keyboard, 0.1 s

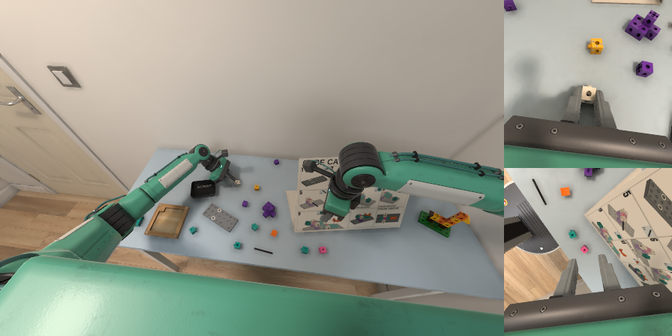R 213 483 237, 0 100 1, 44 0 90, 32. L -75 690 490, 69 70 -18, -25 -1 -97, 19. Base. Head 6 50. Camera 1487, 0 77 64, 100 0 0

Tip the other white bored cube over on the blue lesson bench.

L> r10 s1 x19
